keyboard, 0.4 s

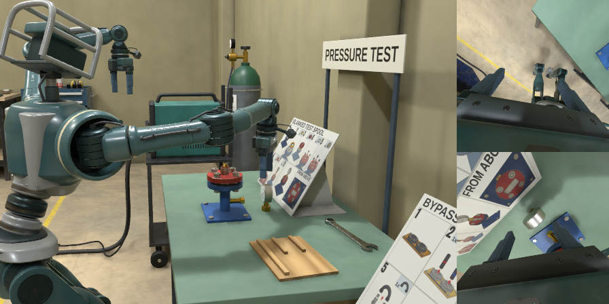R 125 363 1420, 0 100 1, -31 2 -95, 79. L -405 121 1711, 0 100 0, 65 0 -76, 110. Base. Camera 499, 0 21 98, 100 0 0

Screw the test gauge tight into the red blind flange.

R> f9 q22
